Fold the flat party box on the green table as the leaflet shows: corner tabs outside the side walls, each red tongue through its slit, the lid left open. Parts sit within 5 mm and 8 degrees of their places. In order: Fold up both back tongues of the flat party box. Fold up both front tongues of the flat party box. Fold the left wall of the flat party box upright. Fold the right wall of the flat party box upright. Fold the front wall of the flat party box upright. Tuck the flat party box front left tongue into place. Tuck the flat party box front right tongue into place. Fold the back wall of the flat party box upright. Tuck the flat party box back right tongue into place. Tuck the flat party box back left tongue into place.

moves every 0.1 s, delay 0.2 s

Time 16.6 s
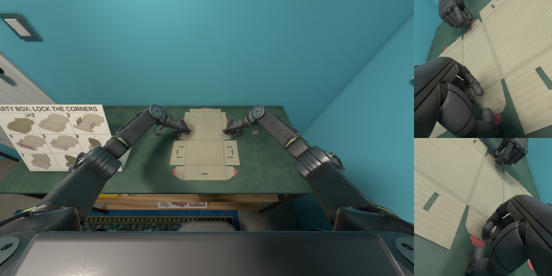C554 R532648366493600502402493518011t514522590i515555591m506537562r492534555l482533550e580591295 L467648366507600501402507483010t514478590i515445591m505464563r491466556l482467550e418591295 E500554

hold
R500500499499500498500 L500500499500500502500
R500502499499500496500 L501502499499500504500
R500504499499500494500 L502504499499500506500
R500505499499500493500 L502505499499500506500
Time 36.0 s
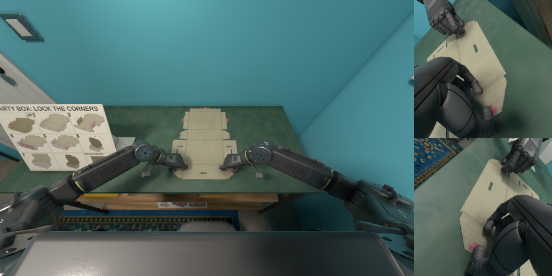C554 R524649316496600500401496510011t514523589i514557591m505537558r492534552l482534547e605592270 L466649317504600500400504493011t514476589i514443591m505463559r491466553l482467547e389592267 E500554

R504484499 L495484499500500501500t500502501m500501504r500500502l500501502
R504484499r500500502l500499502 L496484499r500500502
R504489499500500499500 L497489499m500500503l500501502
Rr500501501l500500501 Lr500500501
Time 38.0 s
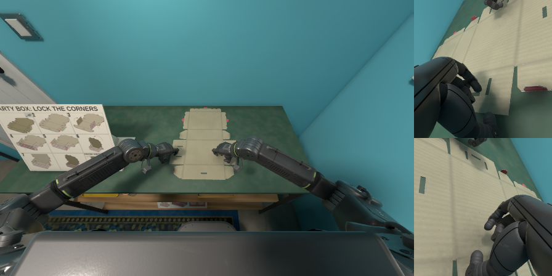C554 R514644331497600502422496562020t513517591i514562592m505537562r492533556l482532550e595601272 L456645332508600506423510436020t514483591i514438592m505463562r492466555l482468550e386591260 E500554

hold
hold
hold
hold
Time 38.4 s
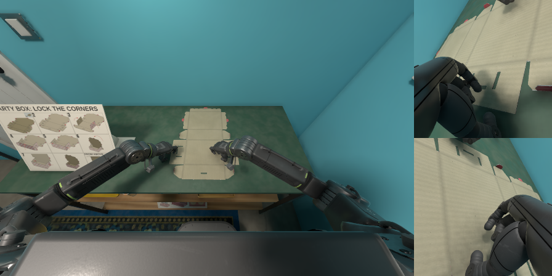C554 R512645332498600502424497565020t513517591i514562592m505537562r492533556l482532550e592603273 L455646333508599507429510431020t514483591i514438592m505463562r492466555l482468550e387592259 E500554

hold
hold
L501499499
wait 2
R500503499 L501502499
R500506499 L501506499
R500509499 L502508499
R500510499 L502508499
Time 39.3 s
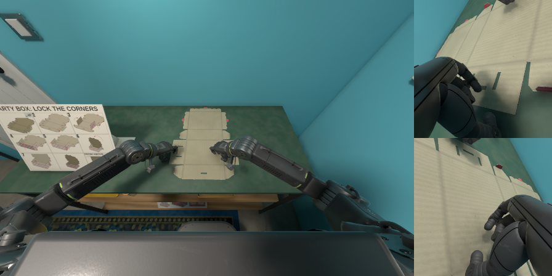C554 R512645332498600502424497565020t513517591i514562592m505537562r492533556l482532550e592603273 L455646333507599507429510431020t514483591i514438592m505463562r492466555l482468550e387592259 E500554

R501509499 L503505499
R501508499 L505503499
L506501499
L507501499
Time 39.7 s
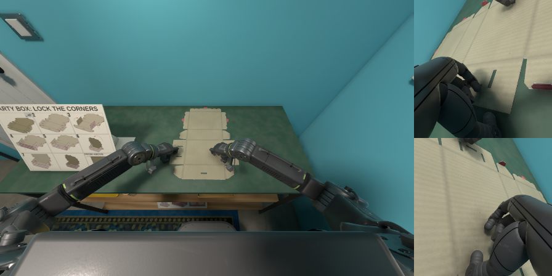C554 R512648332498600502424497565020t513517591i514562592m505537562r492533556l482532550e592604272 L456648333508599507429510431020t514483591i514438592m505463562r492466555l482468550e388593259 E500554

Rt501499500 L506501500
L505500500
Rt501499501 L504497500t502500500
L504492500
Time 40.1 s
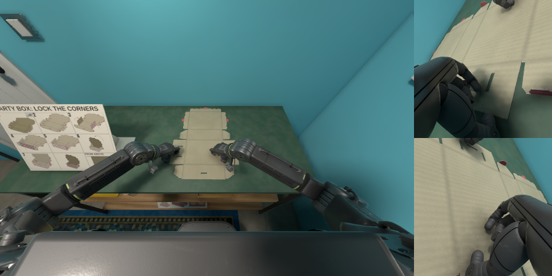C554 R513649333498600502424497565020t513517590i514562591m505537562r492533556l482532550e592604273 L457648334507599507429510431020t512484590i514438592m505463562r492466555l482468550e389595260 E500554

L504486500t503499500
L506479500t504498499
L512474499
Rt501499502 L518470499t505498499
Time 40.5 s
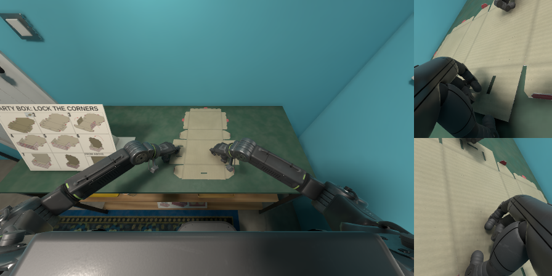C554 R513649332498600502424497565020t513517590i514562591m505537562r492533556l482532550e592604272 L458646334507599507429510431022t511485591i514438592m505463562r492466555l482468550e389594260 E500554

L526470499500500498500t505497499
Ri500501501 L534472500500500496500t506497499
L541479499500500493500
L545488499500500492500t506497500
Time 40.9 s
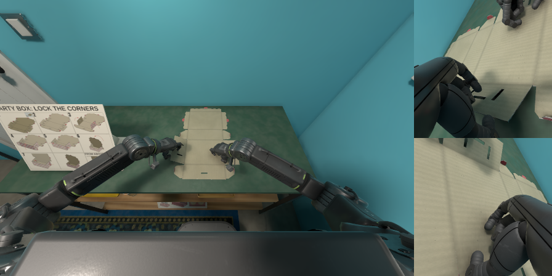C554 R513649333498600502424497565020t513516590i514562591m505537562r492533556l482532550e592604273 L462637334507599507429510431022t511485590i514438592m505463562r492466555l482468550e389594263 E500554

Rt502499502 L546502499500500491500
L544513499500500491500t502500501
L532521499500500491500t500502502
Rt502499502i499501501 L519525499501500493500t498502502
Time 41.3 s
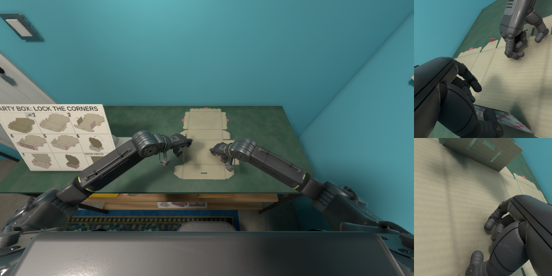C554 R512648333498600502424497565020t513517590i514562591m505537562r492533556l482532550e591604273 L478632334517598507430517431017t518480589i514438592m505463562r492466555l482468550e398601267 E500554

L508525499501499495500
L502524499t497502501
L500519499
Ri499502501 L499515499500500500500t498501500
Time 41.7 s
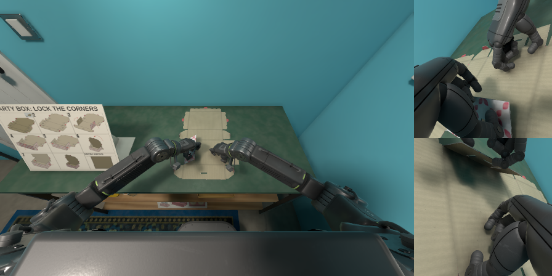C554 R512648332498600502424497565020t513517590i514562592m505537562r492533556l482532550e591604273 L485640333524597507431522431019t516482591i514438592m505463562r492466555l482468550e402605265 E500554

L498510500t498501500
Li499503499
Rt502498502
Lt497503502i499504498
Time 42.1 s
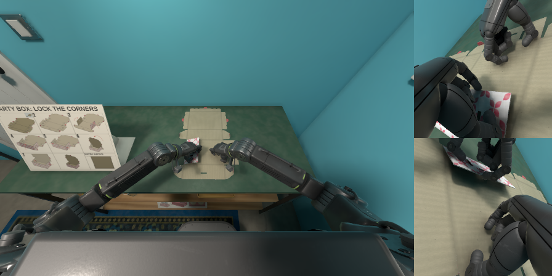C554 R512648333497600502424497565020t514518590i514563592m505537562r492533556l482532550e591604273 L485645333525597507431522431020t515482589i514435593m505463562r492466555l482468550e402606265 E500554

Lt497504503i499505498
Rt502497502 Li499506497
Ri499500500
Rt502496502i500499500 Lt497504503i500506497
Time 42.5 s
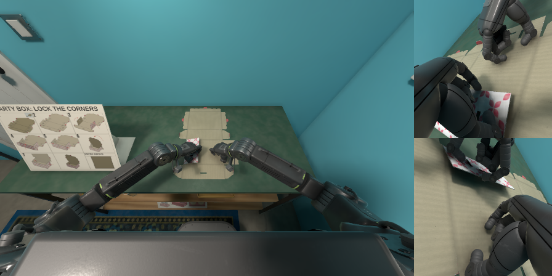C554 R512648333497600502424497565019t514518590i513563592m505537562r492533556l482532550e591604273 L485645333524597506431522431020t514482589i514435593m505463562r492466555l482468550e403606265 E500554

Lt497505503
Li500507496
Rt501495502 Lt498503502i500505497
Lt499500501i500504498m500500499r500500499l500499499
Lm500500497r500500498l501499498
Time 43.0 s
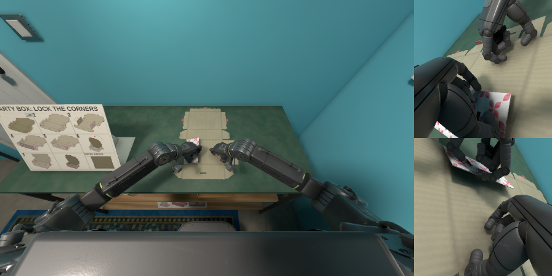C554 R512648333497600502424497565019t514518590i514563592m505537562r492533556l482532550e591604273 L485645333524597506431521431020t514482589i513436592m505463562r492466555l482468550e403606265 E500554

hold
Lt499500501m500500497r500500498l500500498
Rt500495502
hold
Rt500494502
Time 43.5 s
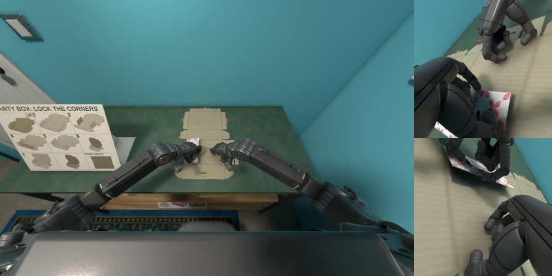C554 R512648333498600502424497565020t514517590i514562591m505537562r492533556l482532550e591604273 L485645333524597506431522431020t514482589i514435592m505463558r492466552l482467547e403606265 E500554

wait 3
Rt499498501i500498500r500500499 L497495500i500504499
Rt499500500m500500498r500500498l500501498 L496487500501499501500t499502502i500503499m500500502r500500501l501500501
Rm500500497 L495479500501500502500t499503501i499501499m500500503r500500502
Rr500500498 L495475500500500503500t500503501m500500504l500500501
L494472499500500505500r500500502l500500501
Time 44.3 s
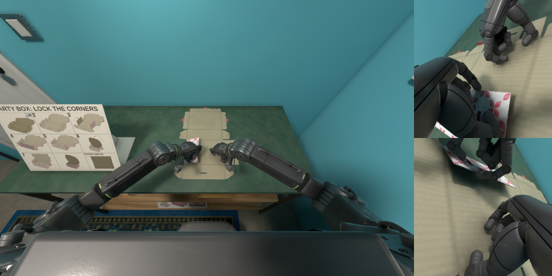C554 R512649333498600502424497565020t514517590i514561591m505537562r492534555l482533549e591604273 L485643333524597507431522431020t514482590i514436592m505463559r492466552l482467547e402606265 E500554

Rt500500501r500501499l500500499 L494471500501499507500l500500501
R500499499 L493473500501500508500l500500501
R501495499i500500501l501500500 L494477501500500509500l500500501
R505490499m500500501r500500501 L499483505498502509500
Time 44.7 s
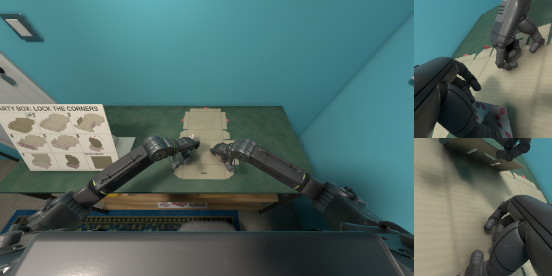C554 R512649332497600502424497565019t514517590i514561591m505537559r492534553l482533548e591604272 L482635333519598507430519431023t514485591i513436591m505463562r492466555l482467549e401603267 E500554

R509487499501501501500i500502500m500500503r500500502l500500501 L507489510496504508500
R516488499l500500501 L515494518496506508500
R520490499501502502500r500500502l500500501 L521496523496507507500
R524494499502502502500l500500501 L521497525496508507500
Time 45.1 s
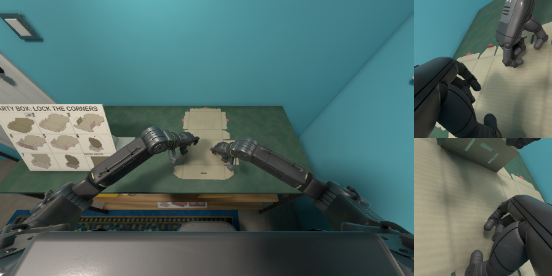C554 R514645332497600502425496566020t514517590i514562592m505537561r492534554l482533548e594602271 L482628335508600505427509432023t514485591i513436591m505463563r492466555l482467550e404600275 E500554

R526498499502503502500 L519499523497507505500
R528501499502503501500 L513506518499506503500
R529502499502503501500 L508515513500505502500
R529502499502503501500 L504527509500504501500
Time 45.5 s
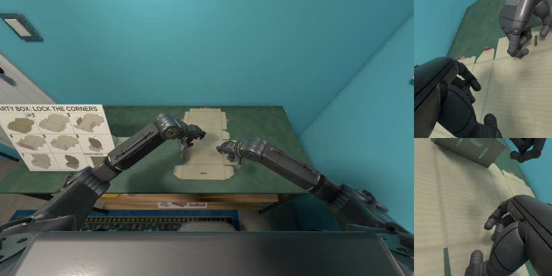C554 R521644332495600504426494567020t514517590i514562592m505537562r492534555l482533549e599600268 L488628342501600500422501438023t514485591i513436591m505463563r492466555l482467550e411599284 E500554

R528503499501503502500l500499501 L502536507500503500500
R525503499501503502500 L502539505500503500500
R520502499501503501500 L501534503
R512501499 L501522502
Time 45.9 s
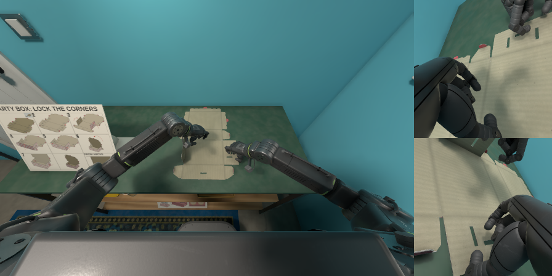C554 R531645332494600506429491570020t514517590i514562592m505537562r492534555l482533550e605596264 L490635347499600499418499442023t514485591i513436591m505463563r492466555l482467550e415600286 E500554

hold
hold
hold
hold
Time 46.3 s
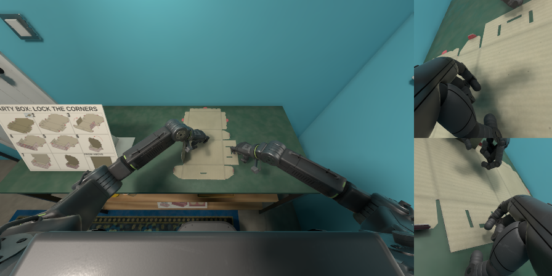C554 R536645332493599507431490572020t514517591i514562592m505537562r492534555l482532550e608593261 L491645348499600499417499444023t514485591i513436591m505463563r492466555l482467550e417602285 E500554

hold
hold
hold
R498500499 L498499499
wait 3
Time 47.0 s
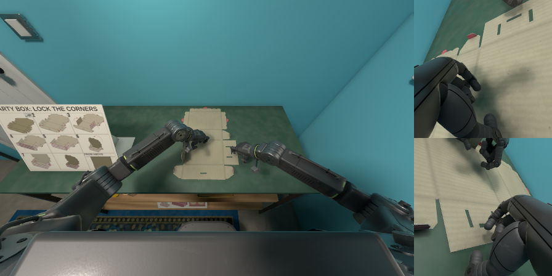C554 R536645332493599507431490572020t514517591i514562592m505537562r492534555l482532550e608594261 L490645348499600499417499444023t514485591i513436591m505463563r492466555l482467550e417602285 E500554

hold
R499503499 L500501499t498506500i499494500
R499506499 L500502500t499509503i499492503
R498508499 L499503500t499507503
R498508499 L499504500t500504502
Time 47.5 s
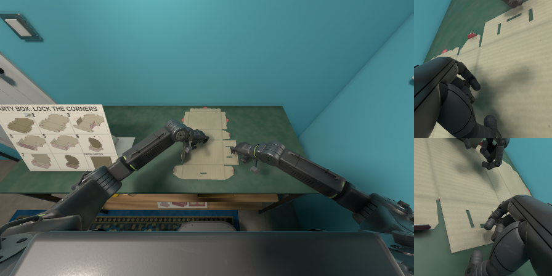C554 R536646332493599507431490572020t514517591i514562592m505537562r492534555l482532550e608594261 L490645348499600499417499444028t513488591i513433592m505463563r492466555l482467550e417602285 E500554

R496505499 L499508499
R495503499 L500511499
R493501499 L500509499
R493501499 L499505499t501500500
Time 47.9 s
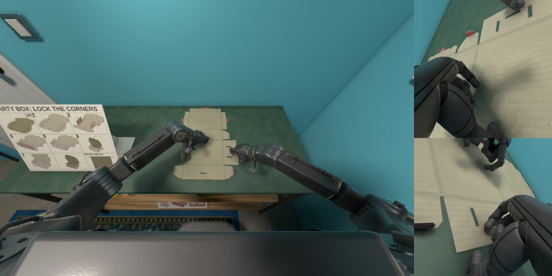C554 R535648332493599507431490572020t513517590i514562592m505537562r492534555l482532550e607595261 L490647348499600499417499444035t513494594i512428594m505463563r492466555l482467550e417603285 E500554

R494501500
R495500500
R496497500t503500500 Li501499502
R496493500t504501500
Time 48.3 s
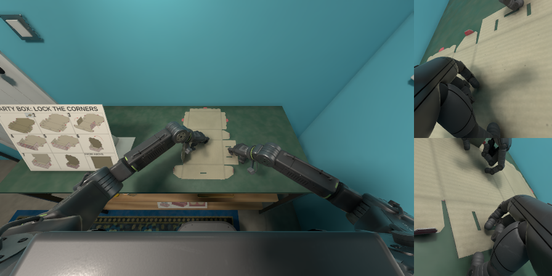C554 R533648333493600507431490572021t511516591i514562592m505537562r492534555l482532550e605596262 L490648349499600500417499444036t512494593i512428594m505463563r492466555l482467550e417603285 E500554

R495486500
R494479500t504502499
R489474500t504503499 Lt501499501i500498502
R483470500500500501500 Li500497502
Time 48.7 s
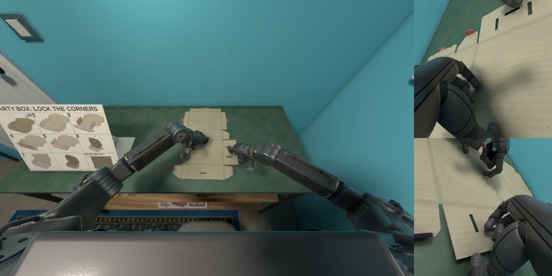C554 R532645332493600507431490572023t512514591i514562592m505537562r492534555l482532550e606595263 L490648349500600500417500444035t513494593i513429594m505463563r492466555l482467550e417603285 E500554

R474470500500500503500t504504499
R467472500500500505500t505504499 Li501496502
R459480501500500506500
R455488501500500508500t505504500
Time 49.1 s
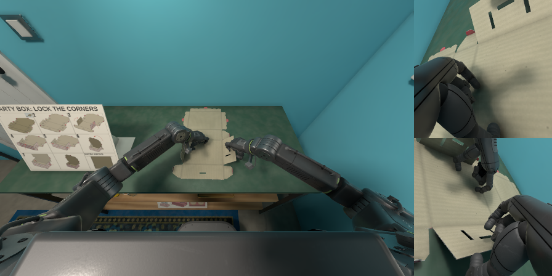C554 R527636333492599507431489571023t512514590i514562592m505537562r492534555l482532550e605595265 L490648349500600500417500444035t512494594i512429594m505463563r492466555l482467550e417603285 E500554

R453502500500500509500 Li501496501
R456513500501501509500 Li501496501
R468522500501501508500 Li500496501
R481525500501500507500t499499501
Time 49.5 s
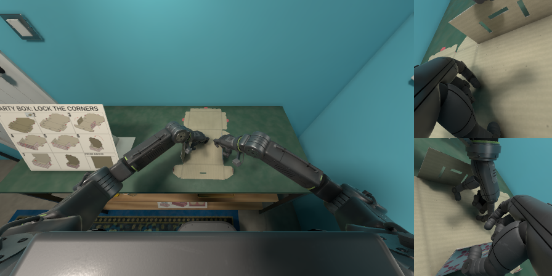C554 R513632333483598507432483571018t518519589i514562592m505537562r492534555l482532550e598600270 L490647349500600500417500444035t513493594i513428594m505463563r492466555l482467550e418603285 E500554

R492526499t498499501 Li500495502
R498524499t498499501
R501519499t497498501
R502515499
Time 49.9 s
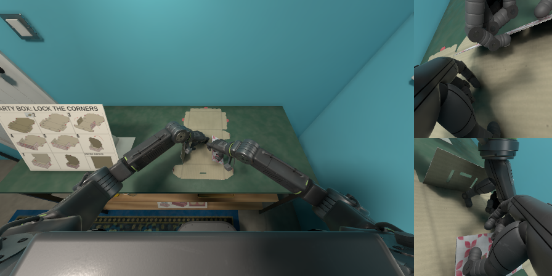C554 R506641333476597508433478571019t516518590i514562592m505537562r492534555l482532550e591606268 L490647349500600500417500444035t513493594i513428594m505463563r492466555l482467550e418603285 E500554

Rt498498500
R503506500500501500500t498497501i500497499 Lt501501500i499496501
R503503501 Lt501502500
Rt497496502i499495498
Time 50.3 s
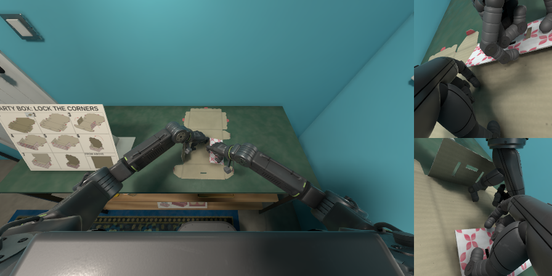C554 R506645333476597507433478571019t515519589i514565593m505537562r492534555l482532550e591607267 L490647349500600500417500444034t513492594i513427595m505463563r492466555l482467550e418603285 E500554

Lt502503500
Rt497495502 L500505499
Rt498495502i500494497
Lt502502501
Rt498495502i500494497 Lt502502501i499498502
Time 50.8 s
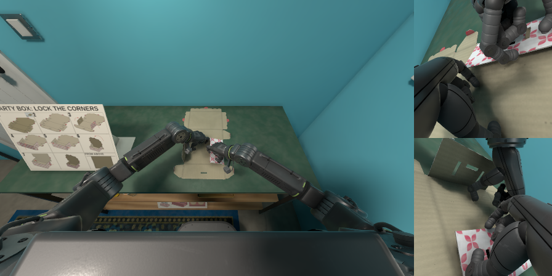C554 R506645333476597507434478572020t514518589i513564593m505537562r492534555l482532550e591607267 L491648349500600500417500444036t514493593i513426594m505463563r492466555l482467550e418603285 E500554

Rt498494503
Ri500493497
R503503500i500493496 Li500499501
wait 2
Rt499493503i501493496 Li499499501
hold
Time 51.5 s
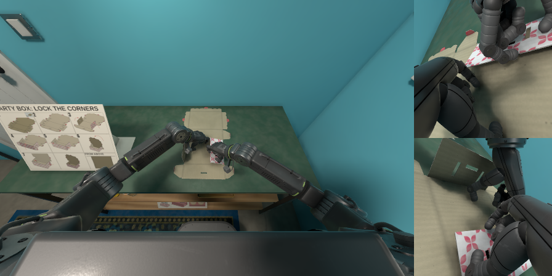C554 R506645333477597507433479572020t514518590i514563592m505537562r492534555l482532550e591607268 L491647349500600500417500444036t515494594i513427595m505463563r492466555l482467550e418603285 E500554

Ri501492495
Li499500501
hold
hold
Ri501491494
Rt498492502
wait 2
R504497499t498490502i501493494 Li499501501
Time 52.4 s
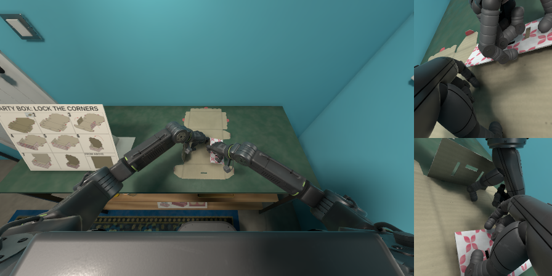C554 R506644333477597506433479572020t514517590i514563592m505537562r492534555l482532550e591607268 L491647349500600500417500444036t515494594i512427595m505463563r492466555l482467550e418603285 E500554

R504490500502500500500t498489502
R505482499502500499500t498489502i500494494 Lt501501500
R505478499501500498500t498490501 Li500501501
R506473499501501496500t499493501i500498500
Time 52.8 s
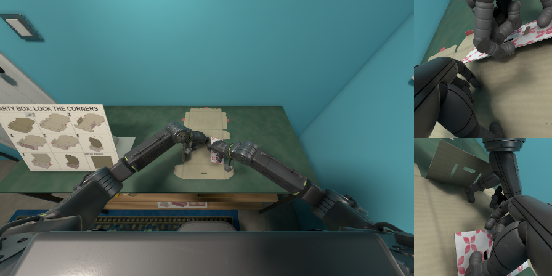C554 R506642333477597507433480571023t513514591i514561590m505537562r492534555l482532550e591607268 L491647349500600500417500444037t515495594i512427595m505463563r492466555l482467550e418603285 E500554

R507470500501500493500t501502500i499503504m500500499r500500499l501501499 Lt502500500i500500501
R508473500500500492500t501505499i499504504m500500498r500500498l501501498
R507478499500500492500t501504498i499505502m500500501r500499500l501500500
R503488494500501493500t501504498l500500501
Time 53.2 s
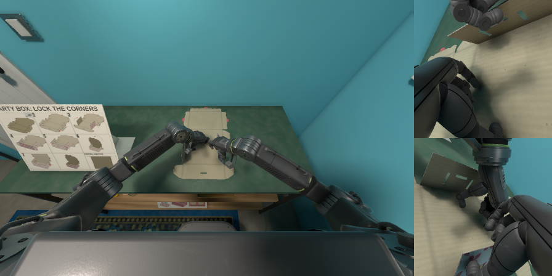C554 R509632333484598508432484571028t512508592i514561590m505537561r492534554l482533549e593603271 L490647349500600500417500444037t515495593i512428594m505463563r492466555l482467550e418603285 E500554

R498497487500502495500t501503499i500502501r500500501 Lt502499501
R493506477500504496500t500503500
R490511469500505497500t500502500i500498500m500500498r500501499l500500499
R489514466500505498500i499500500m501500500r500500501l500499500
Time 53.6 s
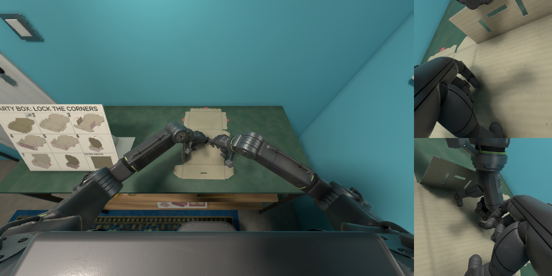C554 R510630330490599508432488572026t513512590i514564591m505537563r492534555l482533550e593603272 L490647349500600500417500444037t515495593i513427594m505463563r492466555l482467550e418603285 E500554

R489516466500505499500i500501500r500500501e493514480
R490518468500506499500t500501500i500501500m500500501e494513480 Lt501499500
R491519471500506500500e493513479
R492521474500506500500l500501500e493512477 Li500501501
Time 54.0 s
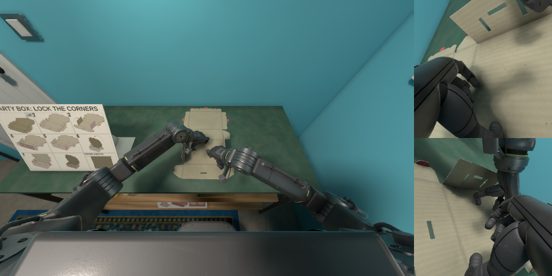C554 R506635318493599508437489577024t513514590i513564591m506537562r492534556l482532550e590609265 L490647349500600500417500444036t515494594i513427594m505463563r492466555l482467550e418603285 E500554

R493522476500505500500
R494520479500505500500
R496517483500504500500
R497511489
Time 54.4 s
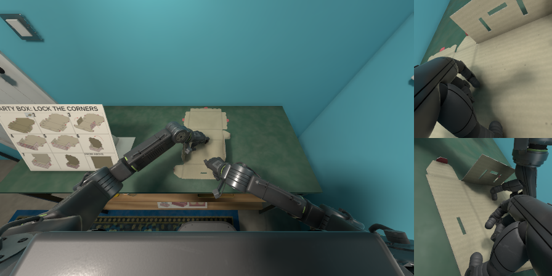C554 R503643310494599509443489581023t513515590i514564591m505537563r492534556l482533550e588613257 L490648349500600500417500444036t515494594i513427594m505463563r492466555l482467550e418603285 E500554

hold
Li500502501
hold
hold
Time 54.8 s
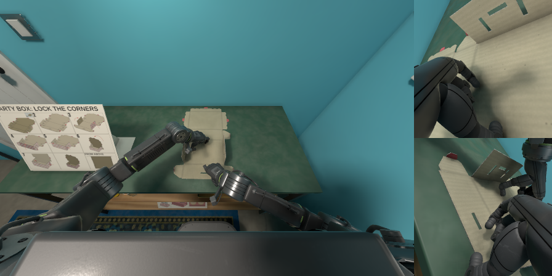C554 R503645307494599509444489582023t513515590i514564591m505537563r492534556l482533550e587614254 L490648349500600500417500444036t515494593i513427594m505463563r492466555l482467550e418603285 E500554

hold
hold
R501500500
hold
hold
R500500500 Lt500500501
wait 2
R500503501i500499500
R500507501t500502500i500498500m500500498r500500498l500500499
R500509501t500501500i500499500m500500499r500500499l501500500
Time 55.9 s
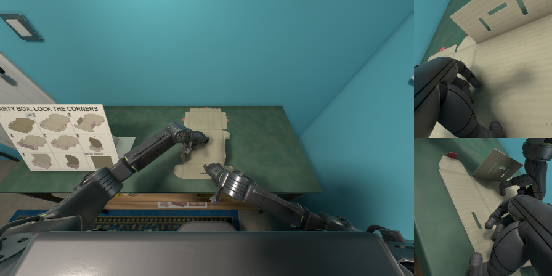C554 R503645307494599509444489582023t513515590i514564591m505537563r492534556l482533550e587614254 L490648349500600500417500444036t515494594i512428594m505463563r492466555l482467550e418603285 E500554

R500508501500501500500t500502500i500498500m500500499r500500499l500500499
R500505503i500499500m500500501r500500501l500500501
R500503505i500498500r499500500l500499500
R500501507t501500500i500501500r500500501l500500501
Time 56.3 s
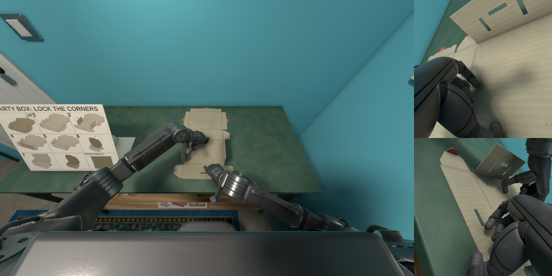C554 R503648308494599509445489583021t513516590i514562591m505537561r492534555l482533550e587614253 L490648349500600500417500444036t515494594i512428594m505463563r492466555l482467550e418603285 E500554

R500501507i500501500 Lt499500500
R500501506
R500500504 Li501502502
R500496503 Li501502502
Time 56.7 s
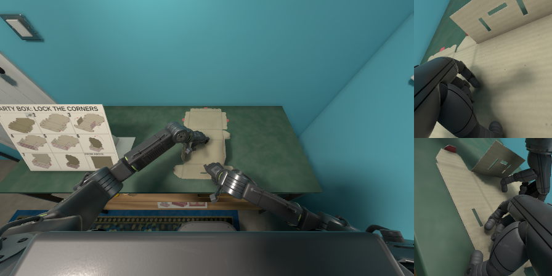C554 R503648310494599509445489583021t514516590i514562591m505537562r492534556l482533550e586614254 L490648349500600500417500444036t515494594i512427594m505463563r492466555l482467550e418603285 E500554

R500491502t498502500
R500484504
R500478506t497503499
R500474511
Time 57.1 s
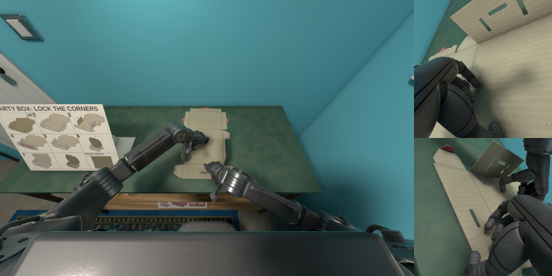C554 R503647311494599509445490583022t516515591i514562591m505537562r492534556l482533551e586614255 L490648349500600500417500444036t514494594i513428595m505463563r492466555l482467550e418603285 E500554

R500473515t496504499 Lt501500500
R500475519 Li501502501
R500480519501500500500t496505499 Lt501500501
R500486509505500503500t496505499
